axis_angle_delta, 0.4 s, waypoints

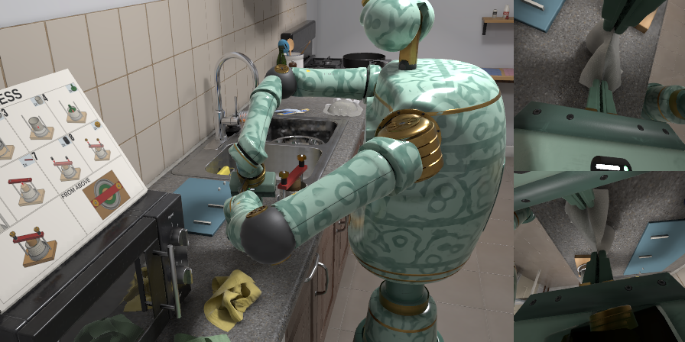R 389 -9 126, 2 -43 -90, 100 7 -1, 3. L 381 58 62, 4 -64 -77, -100 -7 0, 2. Base. Camera 128 1126 726, 20 -90 -39, -98 -21 -4

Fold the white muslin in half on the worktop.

right position: 3.2 -1.2 -3.2; rotation: 0.40 0.04 0.92 11.6; gripper: 0.0
left position: 2.0 -0.6 -2.5; rotation: 0.34 0.03 0.94 12.1; gripper: 0.0
base: 0.0 0.0 0.0
